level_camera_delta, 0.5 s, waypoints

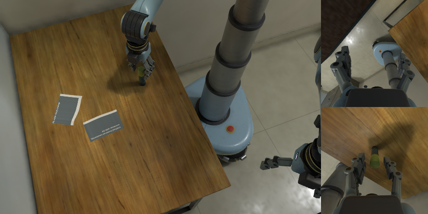R -71 830 572, 1 100 0, -91 0 41, 46. L 305 666 155, 0 100 0, -91 0 41, 104. Camera 1670, 0 89 46, 100 0 0

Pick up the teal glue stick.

R500512501500500500460 L500500500
